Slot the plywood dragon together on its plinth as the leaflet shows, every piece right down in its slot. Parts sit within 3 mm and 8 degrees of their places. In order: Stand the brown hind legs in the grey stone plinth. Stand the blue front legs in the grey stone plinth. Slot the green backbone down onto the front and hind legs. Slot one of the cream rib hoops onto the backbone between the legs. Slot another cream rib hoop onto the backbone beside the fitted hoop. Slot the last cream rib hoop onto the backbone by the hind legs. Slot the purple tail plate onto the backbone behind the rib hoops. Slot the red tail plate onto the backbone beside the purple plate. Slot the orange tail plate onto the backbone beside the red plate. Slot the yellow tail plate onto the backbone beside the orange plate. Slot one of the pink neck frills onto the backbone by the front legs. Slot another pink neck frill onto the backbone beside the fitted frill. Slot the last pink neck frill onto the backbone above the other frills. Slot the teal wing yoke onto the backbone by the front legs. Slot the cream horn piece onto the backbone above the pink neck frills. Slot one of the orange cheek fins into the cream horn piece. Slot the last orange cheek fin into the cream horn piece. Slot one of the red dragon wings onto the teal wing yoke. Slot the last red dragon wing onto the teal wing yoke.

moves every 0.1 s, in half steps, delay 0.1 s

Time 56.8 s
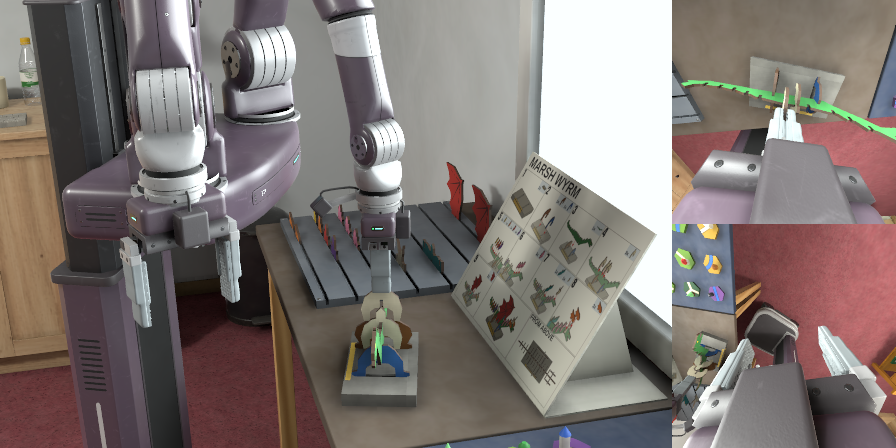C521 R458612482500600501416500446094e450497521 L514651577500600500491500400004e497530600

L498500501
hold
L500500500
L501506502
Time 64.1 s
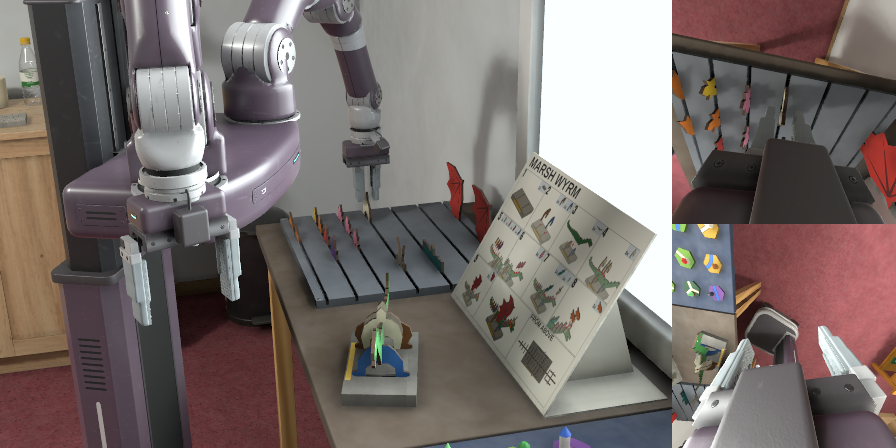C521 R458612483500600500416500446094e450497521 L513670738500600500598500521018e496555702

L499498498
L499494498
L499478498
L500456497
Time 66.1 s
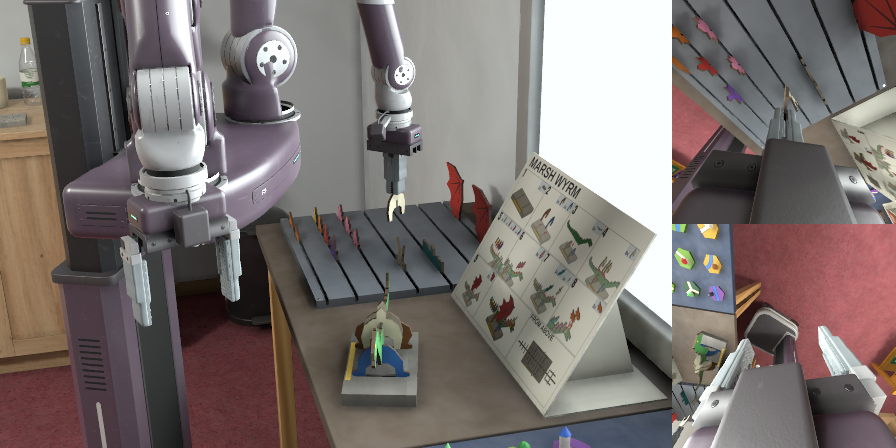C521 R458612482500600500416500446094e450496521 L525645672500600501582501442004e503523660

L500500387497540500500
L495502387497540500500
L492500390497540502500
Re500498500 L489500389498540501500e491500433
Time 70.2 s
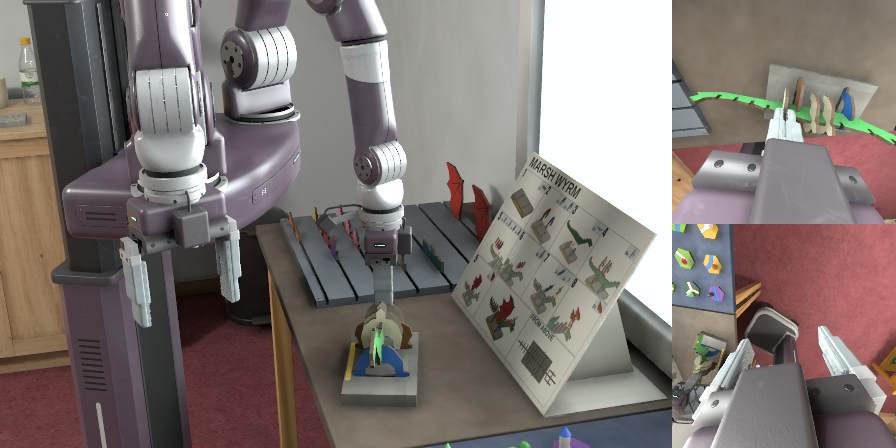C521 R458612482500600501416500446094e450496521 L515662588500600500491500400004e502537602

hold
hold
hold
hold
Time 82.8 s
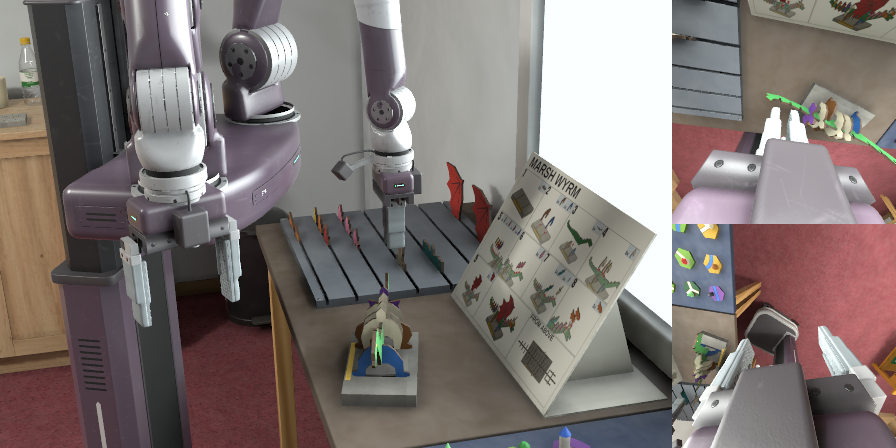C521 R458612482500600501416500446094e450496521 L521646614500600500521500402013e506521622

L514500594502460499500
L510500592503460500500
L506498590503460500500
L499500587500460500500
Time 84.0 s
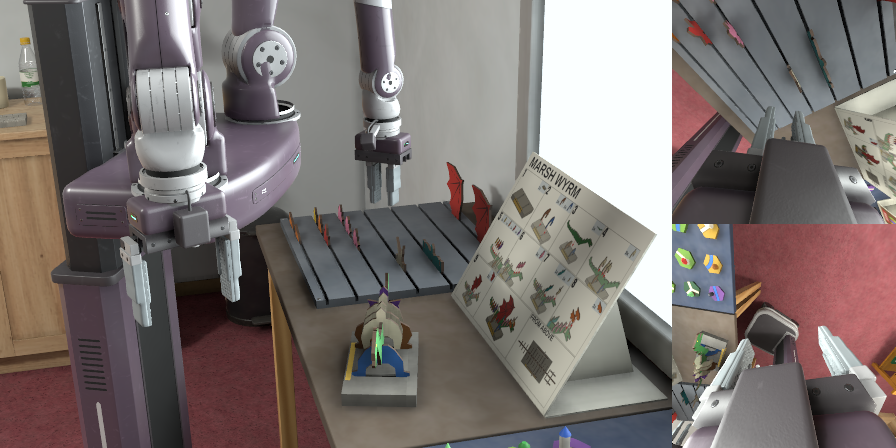C521 R458612482500600501416500446094e450496520 L518646666500600500589500454026e505521660

L450500578501460502500
L446500576503460500500
L442504574503460500500
L440512573501460502500
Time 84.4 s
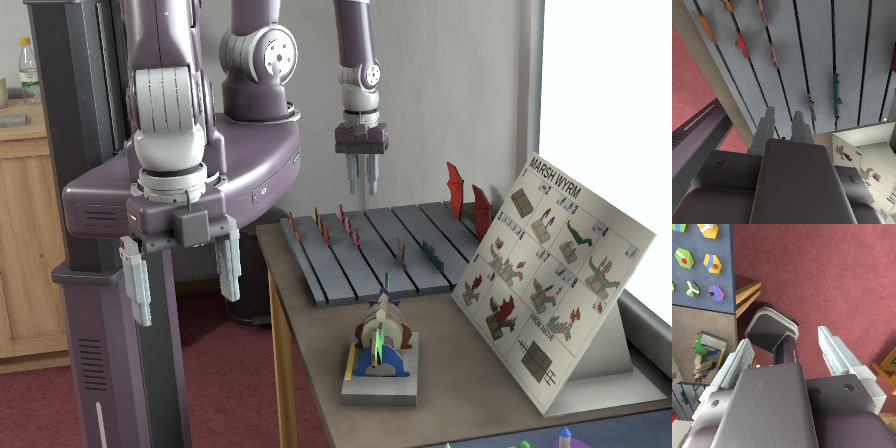C521 R458612482500600501416500446094e450496520 L508646682501600499598499481026e497521671

L437522573501460502500
L440542568501464502500
L446564559501468502500
Re501500502 L460576544503476500500e479572550
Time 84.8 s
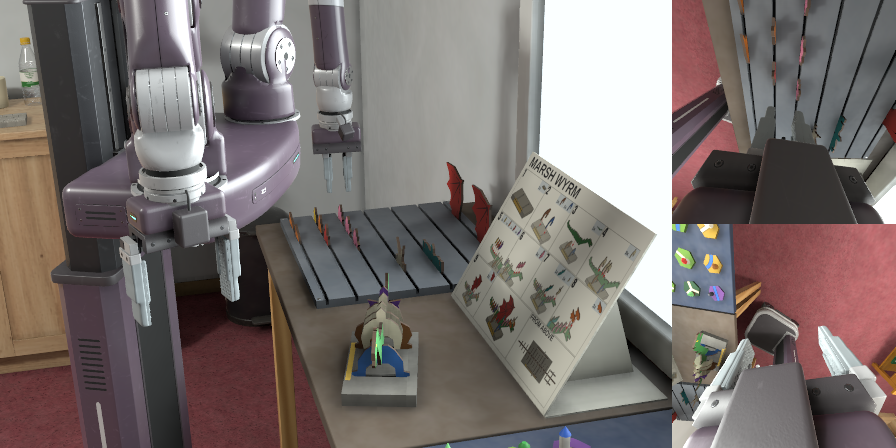C521 R458612482500600501416500446094e450496520 L496651696500600499600500509026e489526683

Re500500500 L476574525503486500500e486572525
Re500498500 L490554510e493554510
L496524501e500524503
Le500504500
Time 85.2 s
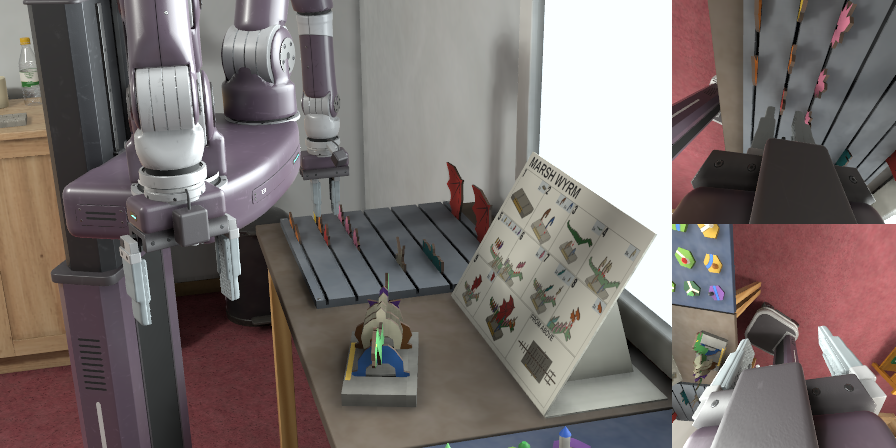C521 R458612483500600500416500446094e450496520 L490666703500600499598500521026e486540691

hold
hold
L501510502
Re500500500 L501522502e500522500
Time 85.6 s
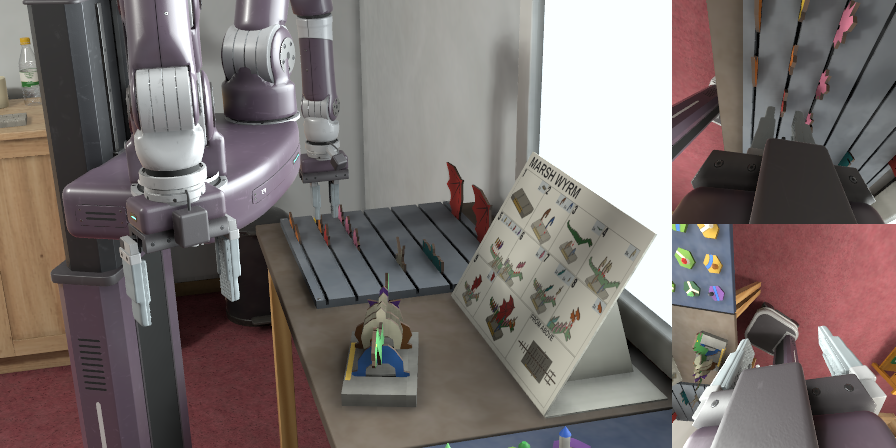C521 R458612483500600500416500446094e450496520 L490667702500600500598500520026e486540691

Re499500498 L500528500e499530496
L500526500
L500520500
L501514502
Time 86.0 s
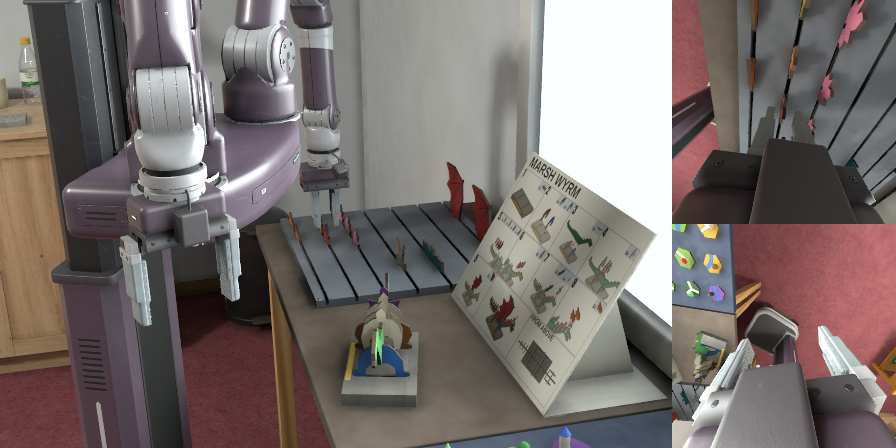C521 R458612483500600500416500446094e450496520 L490672703500600500598500521026e486546691

L500510500
L500506500
hold
hold
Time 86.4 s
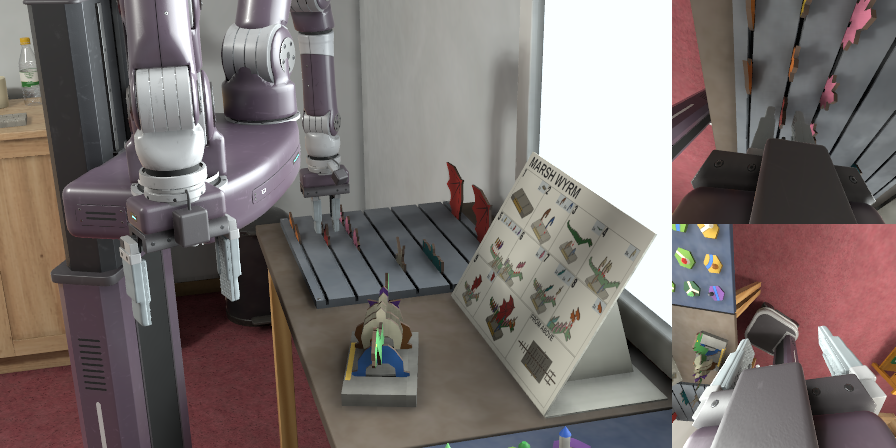C521 R458612483500600500416500446094e450496520 L490675703500600500598500520026e486548692

L500500500500500500474
hold
hold
hold
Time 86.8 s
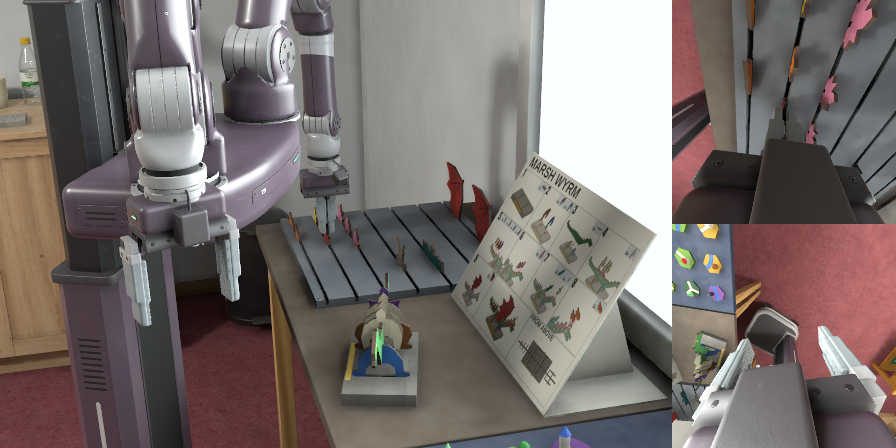C521 R458612483500600500416500446094e450496520 L490675703500600500598500520004e486548692

L499494498
L500476497
L502454496
L510430490500506500500
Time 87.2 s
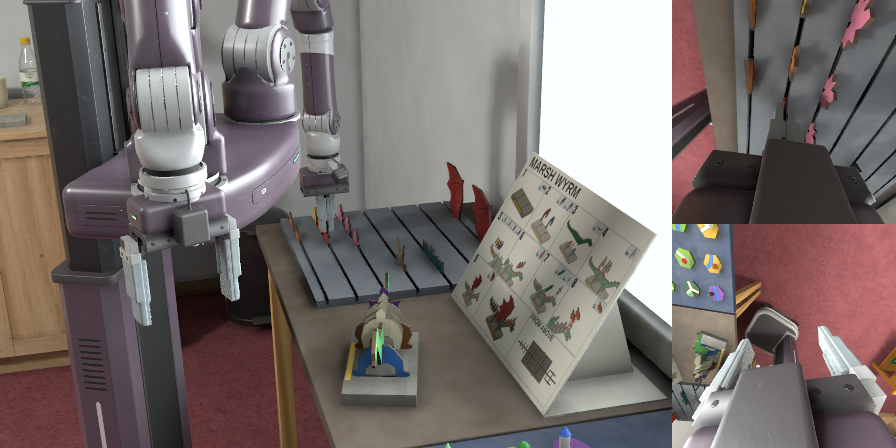C521 R458612483500600500416500446094e450496520 L490673703500600500598500521004e486547691

L519414479498512501500
L538418460498524501500
L553434444498534501500
L560454437498540501500
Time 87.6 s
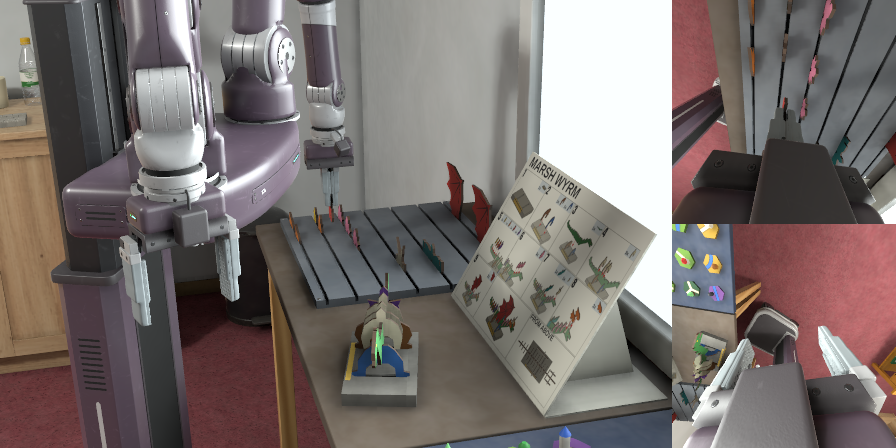C521 R458612483500600500416500446094e450496520 L494657698500600501599500512004e487532682

L560474432497540500500
L558488431499540498500
L554496431499540498500
L550500429497540500500
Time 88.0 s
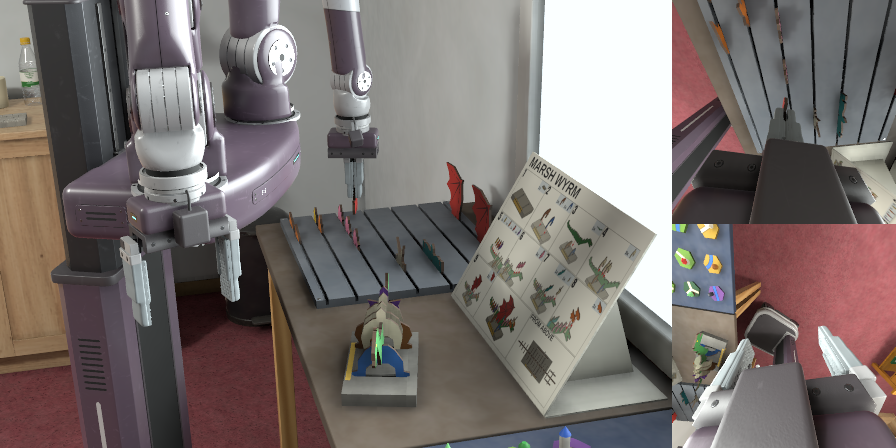C521 R458612482500600500416500446094e450496520 L507650685499600501599501483004e495525671

L549500428497540500500
L543500427499542498500
L538500426499542498500
L531500423497540500500e520502449
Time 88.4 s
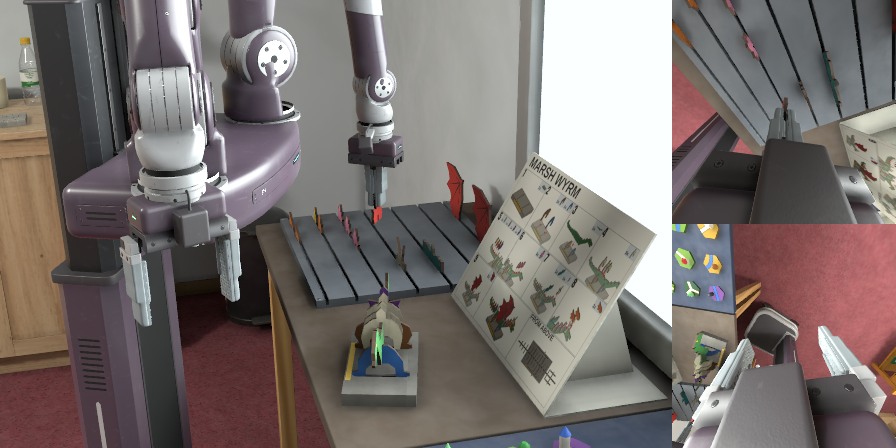C521 R458612482500600500416500446094e450496520 L517650671499600501589501455004e502525661

L525500422497540500500e517502448
L520500422497540500500e515500449
L516500419497542500500e512500449
L509500417497542500500e509500447
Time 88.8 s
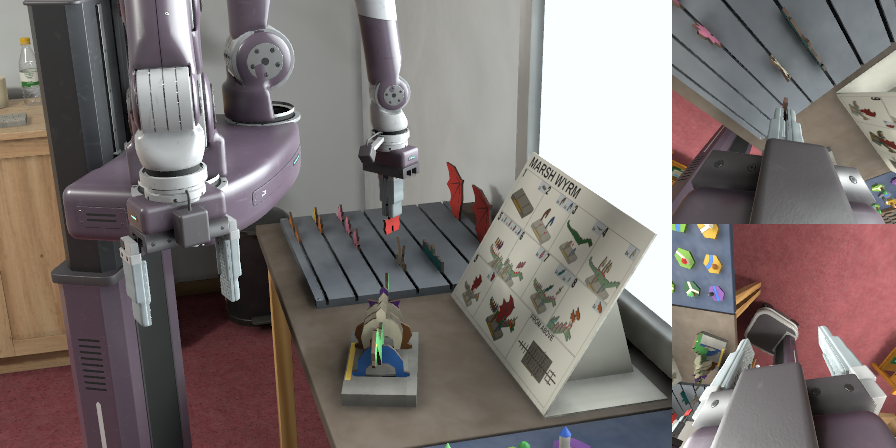C521 R458612482500600500416500446094e450496520 L522650655500600501573501432004e505525650

L505500418497542500500e503500446
L499500417498540501500e500500446
L493500416498540501500e496502444
L488498415498542501500e492500444
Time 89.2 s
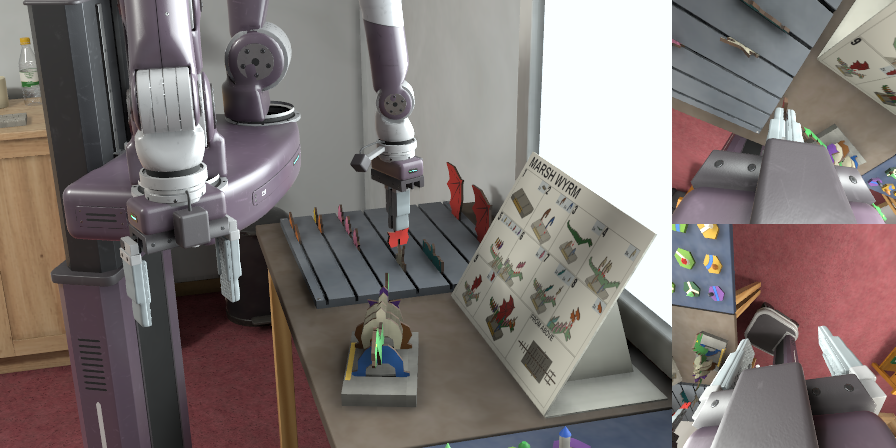C521 R458612482500600500416500446094e450496520 L524650638500600501550501413004e507525639

L485500415497542500500e488500442
L481502412497542500500e485502442
L478504412498540501500e484506440
Re498500501 L477508413498540501500e482512444
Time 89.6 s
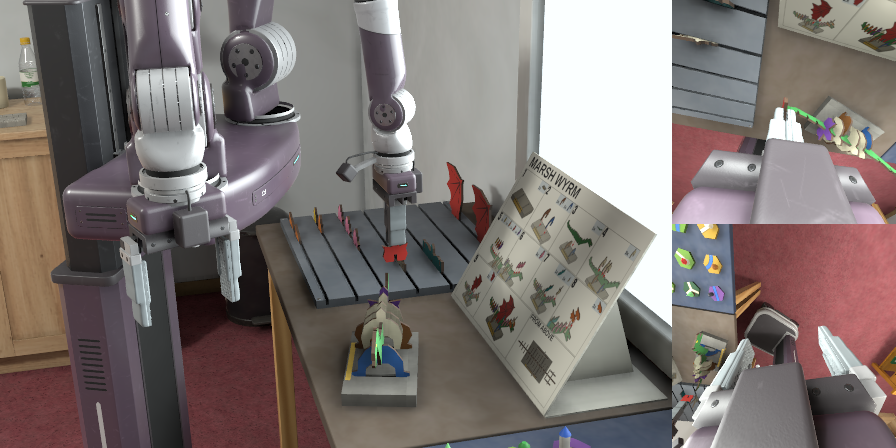C521 R458612482500600500416500446094e450496520 L521650620500600501522501402004e504525626

L475514414498538501500
L479522434498530501500
L484526455498522501500
L491518477497512500500
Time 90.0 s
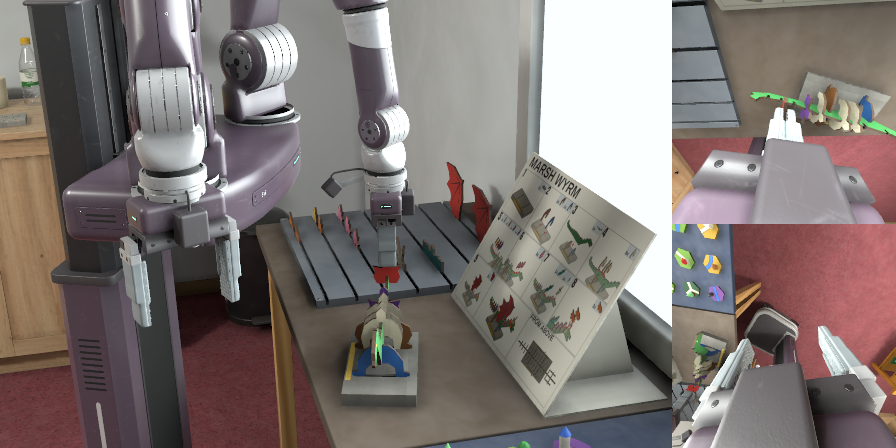C521 R458612482500600501416500446094e450496521 L517653604500600501496501400004e501529615

hold
hold
hold
L501506502
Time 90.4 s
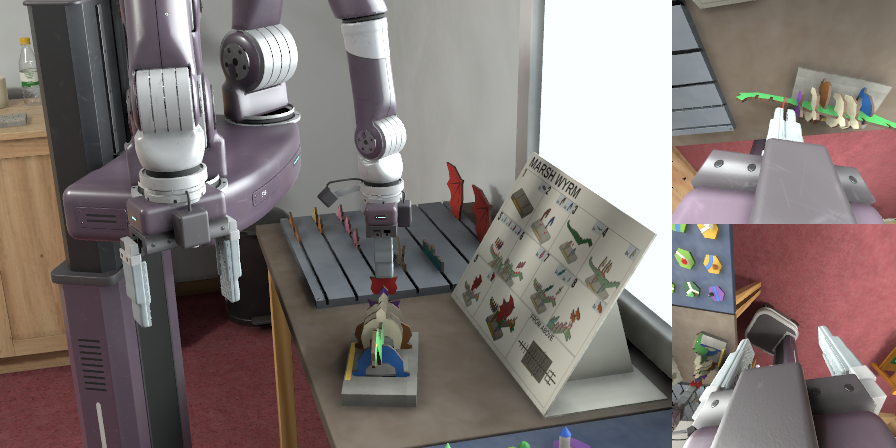C521 R458612482500600501416500446094e450496521 L516656601500600500491500400004e501531612

L503510500
L500512500
L500512500
L500516503
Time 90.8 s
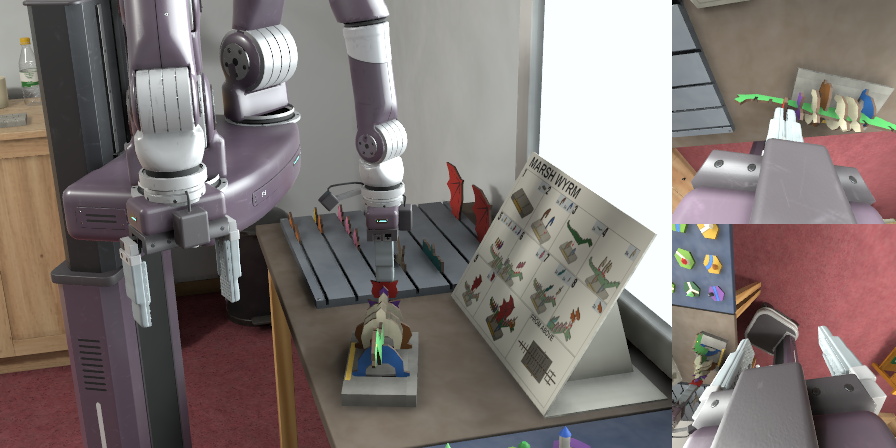C521 R458612482500600501416500446094e450496521 L516657600500600500491500400004e502532612

L500518503
L501516502
L500514500
L498512501
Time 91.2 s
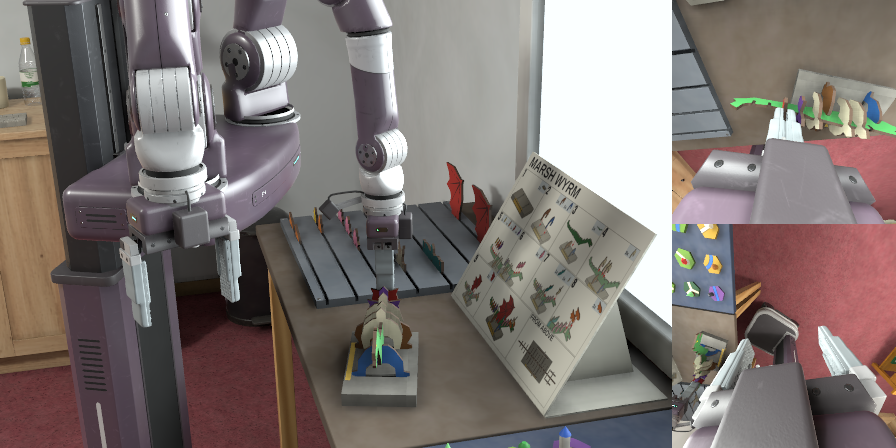C521 R458612482500600501416500446094e450496521 L516661600500600500491500400004e504536610

L498512501
L500510503
L501506502
hold
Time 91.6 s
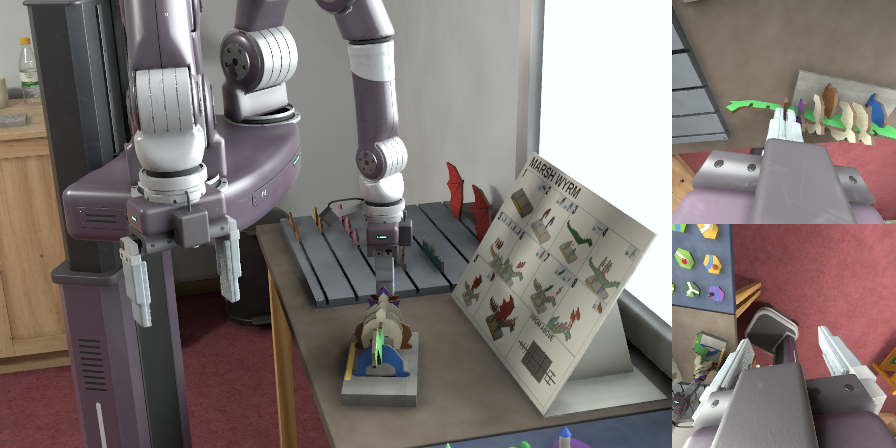C521 R458612482500600501416500446094e450496521 L516664600500600500491500400004e505538609

L498500501
hold
hold
L500498503501500502510
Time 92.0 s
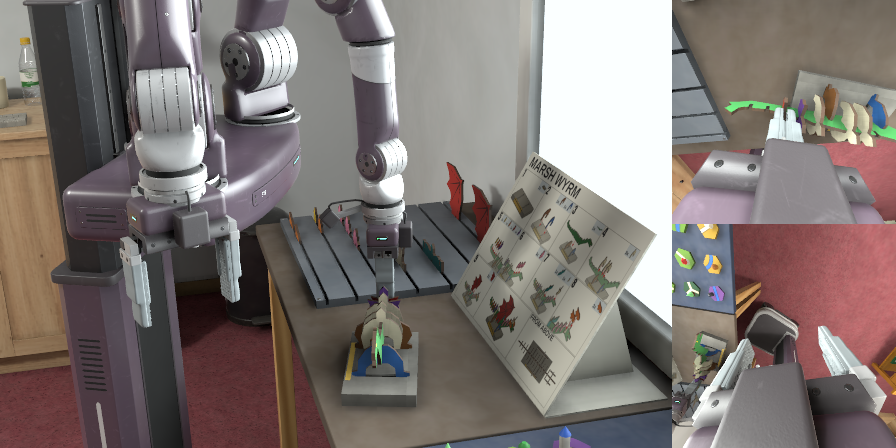C521 R458612482500600501416500446094e450496521 L516664600500600500491500400004e505538609

L500498503501500502509
hold
hold
L498496501
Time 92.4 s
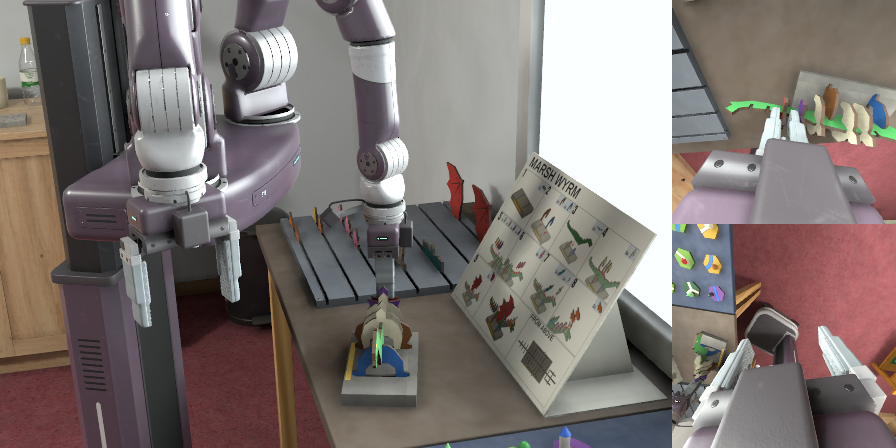C521 R458612482500600501416500446094e450496521 L516664600500600501491501400013e505538609

L498474501
L500450503
L503442510499496498500
L506448523500490500500
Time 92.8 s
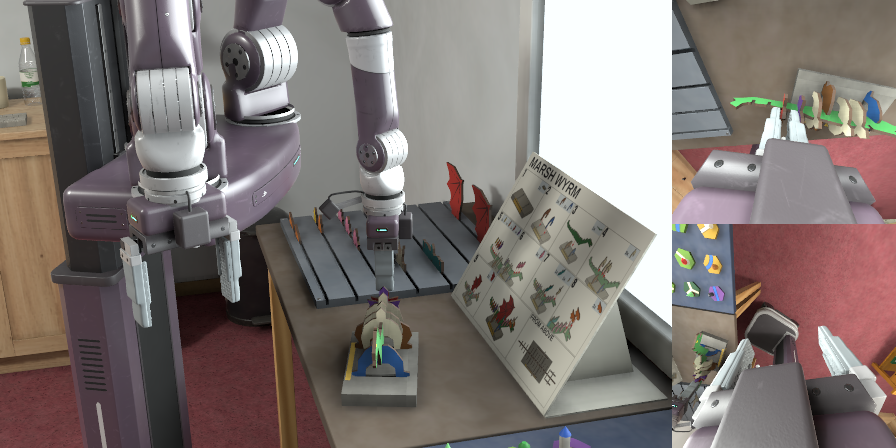C521 R458612482500600501416500446094e450496520 L516659600500600501491501400013e503534611

L512462551500480500500
L519476578500470500500
L522486595500464500500
L523492600500462500513
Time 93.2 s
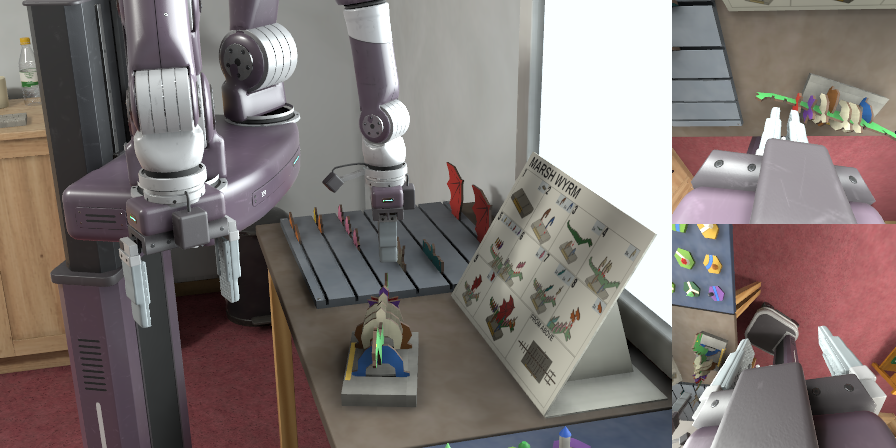C521 R458612482500600501416500446094e450496520 L518651609500600500504500400013e502526620

L521498601500460500500
L518500600503460500500
Re500498500 L514500601503460500500e505500565
L508500600503460500500
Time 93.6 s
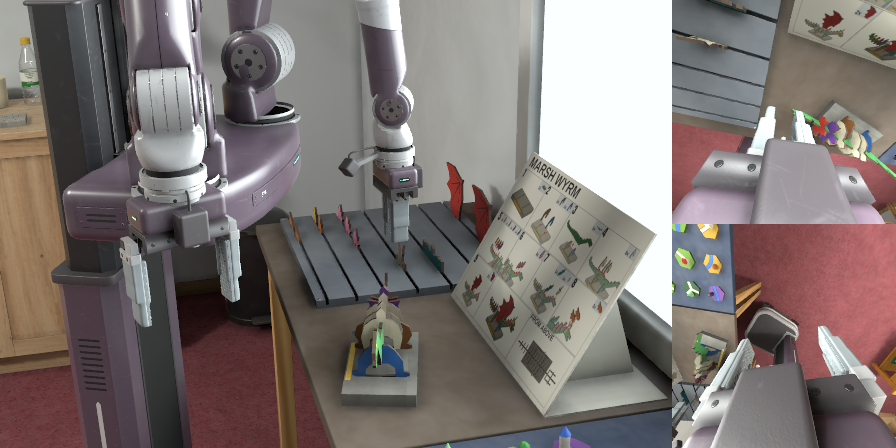C521 R458612482500600501416500446094e450496520 L523650630500600499532499405026e506525634

L504498601502460499500
L500498599502460499500
L495500595503460500500
L489500594503460500500
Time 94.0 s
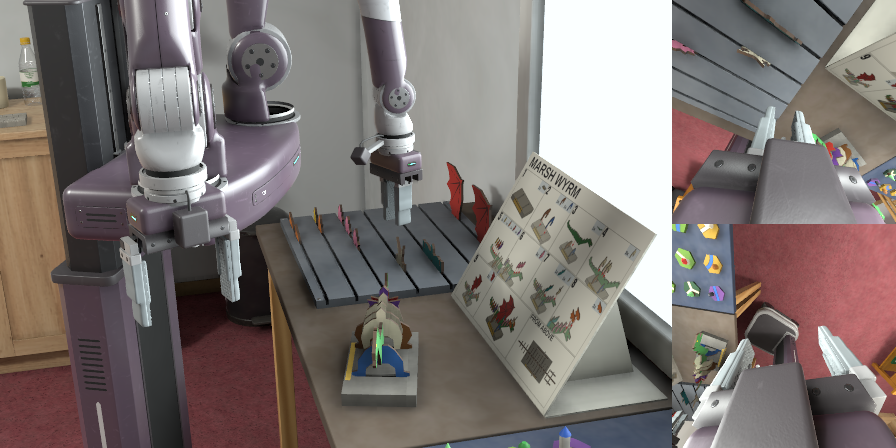C521 R458612482500600501416500446094e450496520 L524649649500600499558499418026e505525647

L484500593503460500500
L478500592503460500500
L471500590503460500500
L467500588503460500500
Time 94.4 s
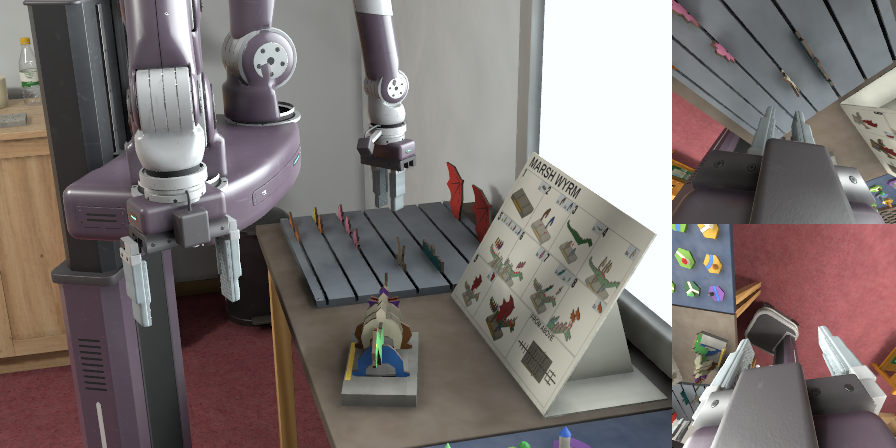C521 R458612482500600501416500446094e450496520 L521650668500600499579499438026e503525660

L460498588503460500500
L456498586503460500500
L451500585501460502500
L445500581501460502500
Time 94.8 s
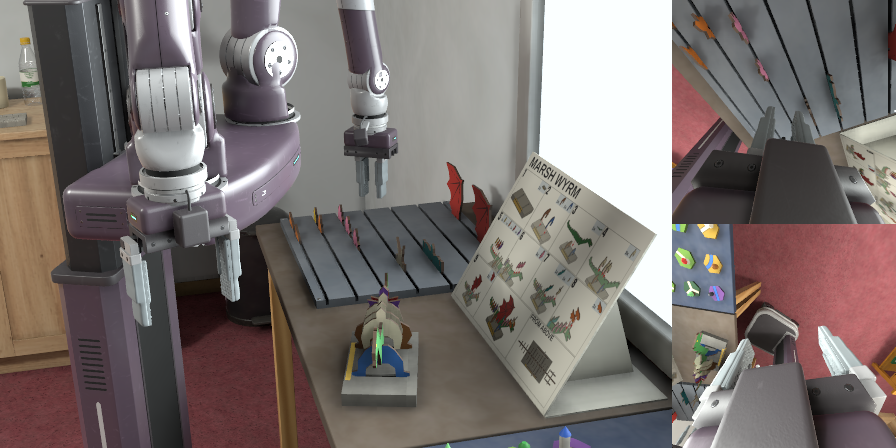C521 R458612482500600501416500446094e450496520 L513650686500600500593499463026e497526671

L441500582503460500500
L438502582503460500500
L437512580501460502500
L434524580501460502500
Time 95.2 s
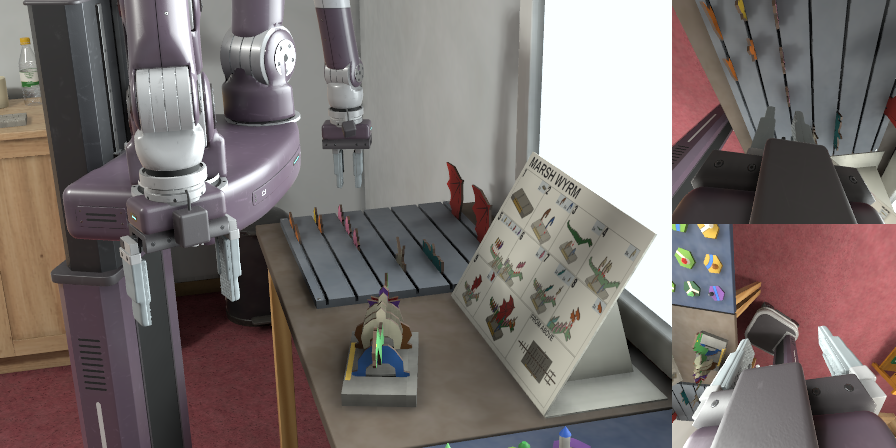C521 R458612482500600501416500446094e450496520 L501650703501600499600499490026e489527681

L440546571501464502500
L448564557501470502500
L465570537501480502500
L482562520503490500500
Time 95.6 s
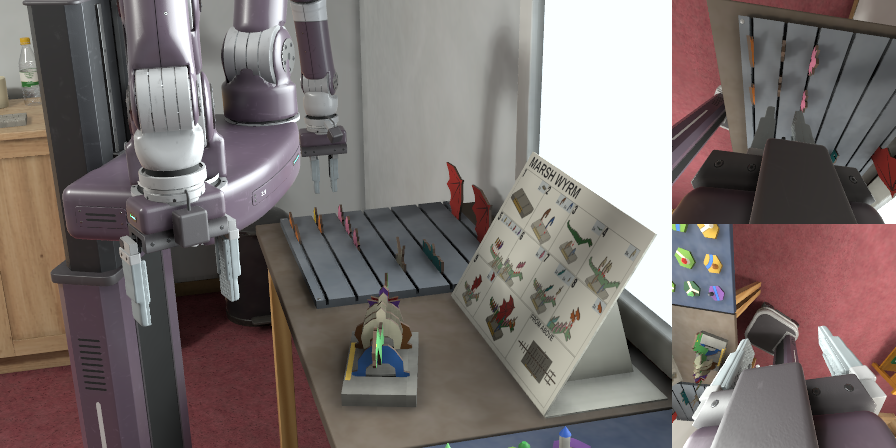C521 R458612483500600501416500446094e450496520 L489659717501600499599500516026e482537693

L493540507
hold
hold
L499498498501500502500
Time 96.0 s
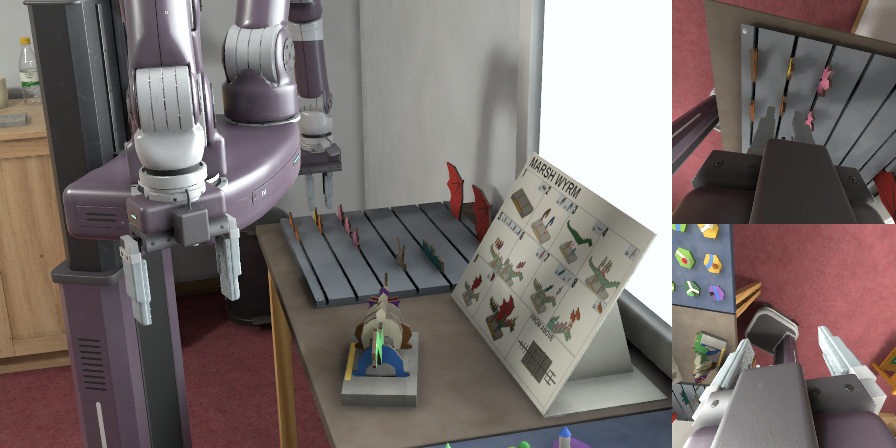C521 R458612483500600500416500446094e450496520 L487668720501600499598500521026e481545697

Re500498500 Le500502493
hold
hold
L502512499
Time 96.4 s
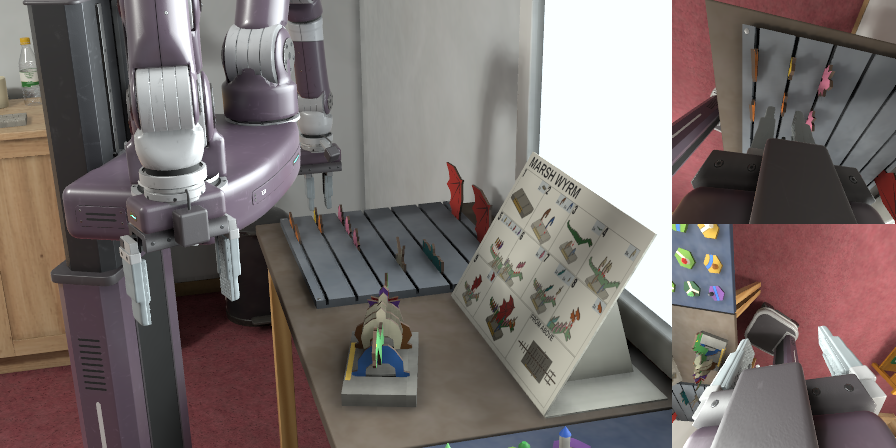C521 R458612483500600500416500446094e450496520 L487668720500600500598500521026e481545696

L503522500
L501526502
L500526500
L499522498
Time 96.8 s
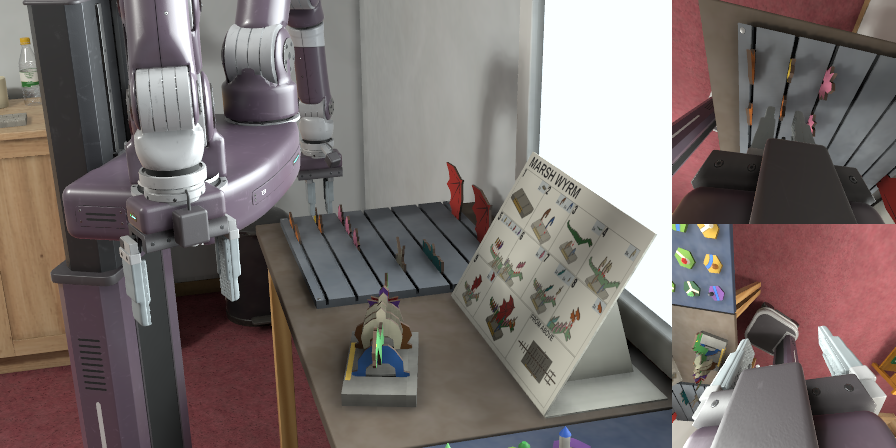C521 R458612483500600500416500446094e450496520 L487671720500600500598500521026e481548698

L500514500
L502508499
L502504499
L500502500
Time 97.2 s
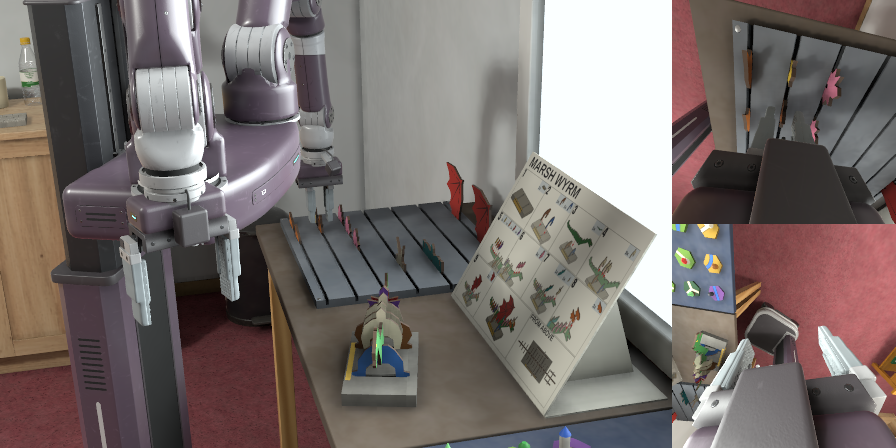C521 R458612483500600500416500446094e450496520 L487675720500600500598500521026e482551699

hold
hold
L500500497500500500474
hold
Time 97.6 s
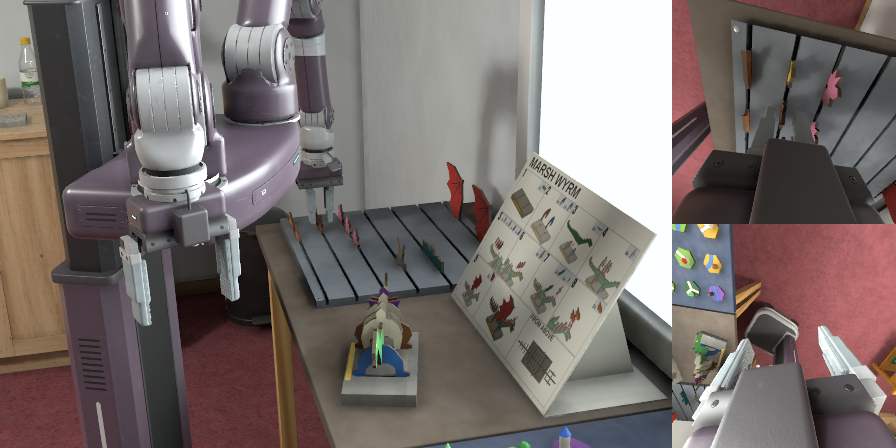C521 R458612483500600500416500446094e450496520 L487676720500600500598500521026e482552699

hold
L500498500
L500494500
L500478500
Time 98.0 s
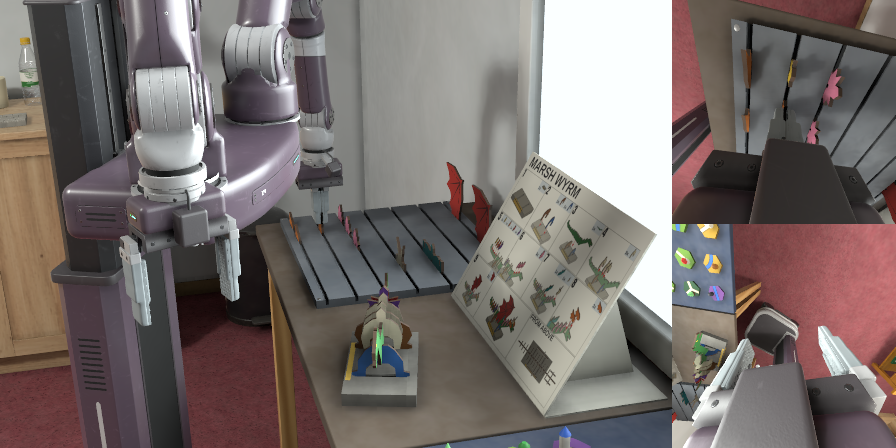C521 R458612483500600500416500446094e450496520 L487676720500600500598500521004e482552699

L503456498
L509430491500504500500
L518414480500510500500
L533414461498520501500
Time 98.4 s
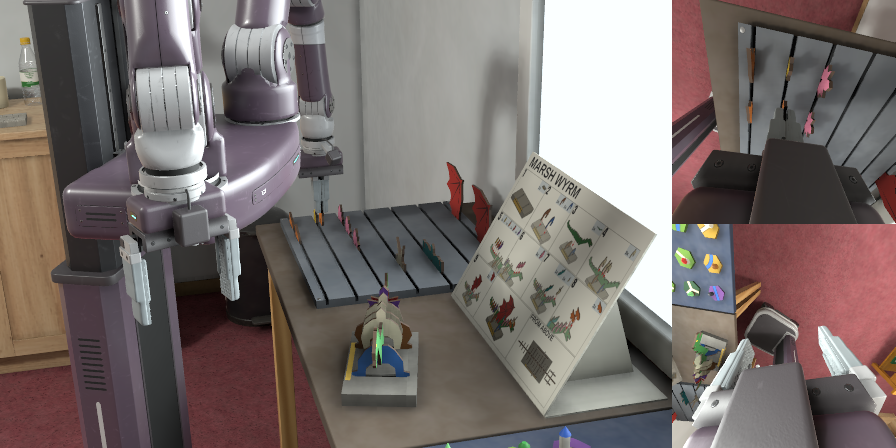C521 R458612483500600500416500446094e450496520 L488667719500600500598500520004e482544696

L551428444497530500500
L561450434497536500500
L563472430499538498500
L563488427499540498500
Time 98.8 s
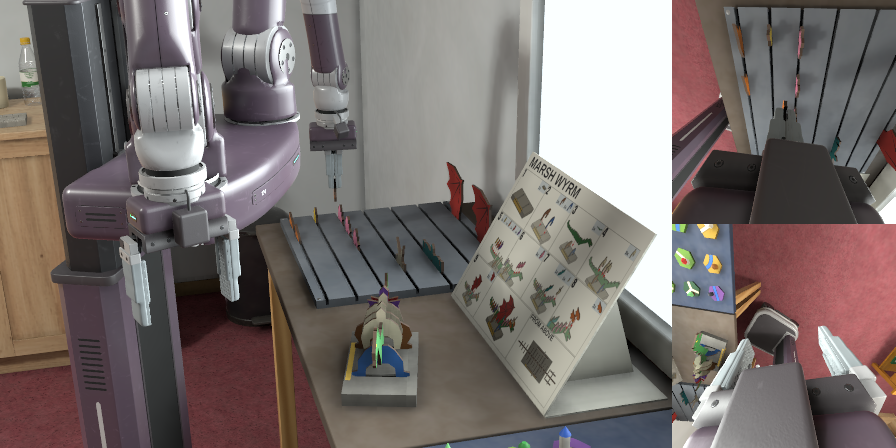C521 R458612482500600500416500446094e450496520 L497652709500600501600500500004e486530685

L560496427497540500500
L557498425497540500500
L553500423499540498500
L549500420499540498500
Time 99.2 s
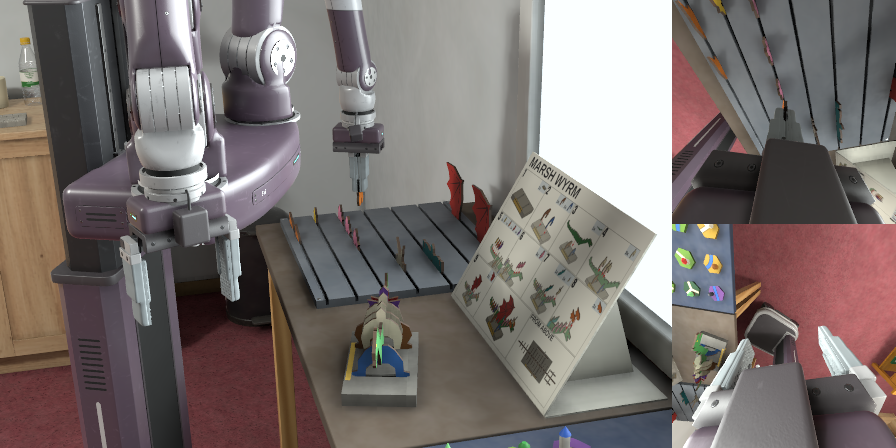C521 R458612483500600500416500446094e450496520 L510650694499600500596501472004e495527675

L544500421499540498500
L537500419497540500500
L533500419497540500500
L526500417499540498500
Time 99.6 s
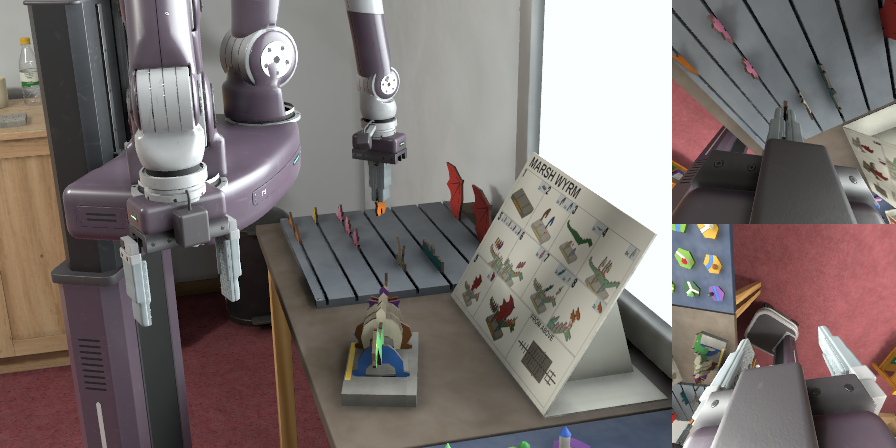C521 R458612482500600500416500446094e450496520 L519650678500600501584501445004e502526665

Re500498500 L522500415499540498500e512500445
L516500412497540500500
L510500411497540500500
L503500412498540501500
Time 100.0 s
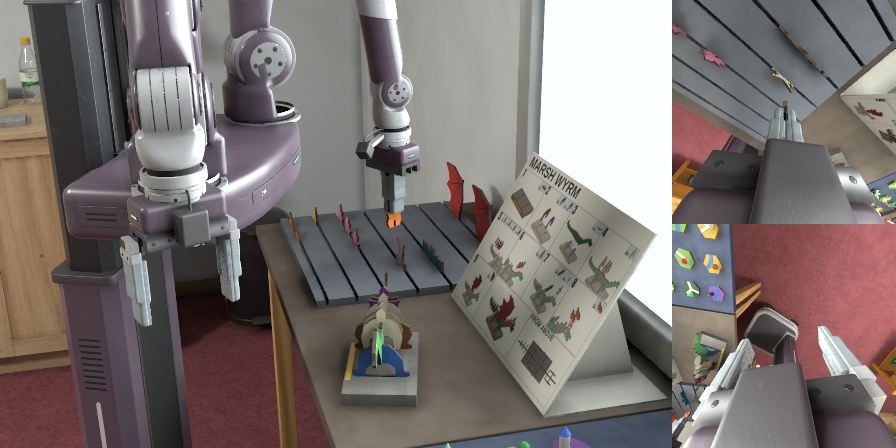C521 R458612482500600500416500446094e450496520 L523650660500600501565501424004e505526654

L499500410498540501500
L495500407497538500500
L489500407497540500500
L485500407497540500500
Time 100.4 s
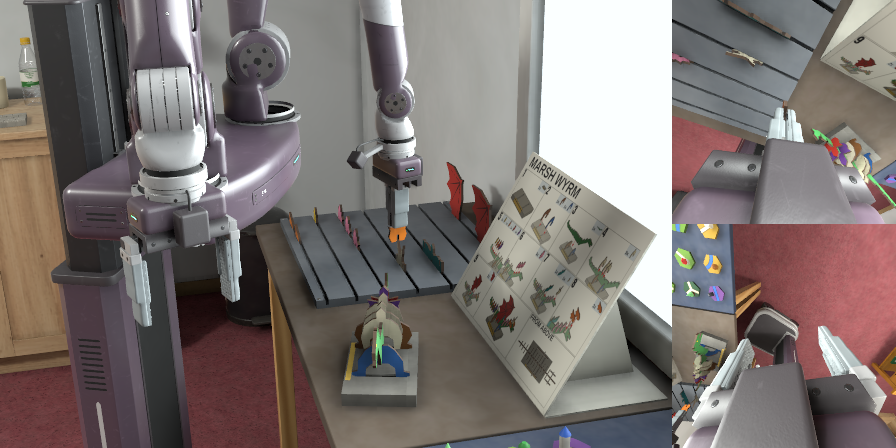C521 R458612482500600500416500446094e450496520 L524650641500600501541501409004e506525641

L481500405498540501500
L478502405498540501500
L476506406498538501500
Re500498500 L477510413497536500500e482514444
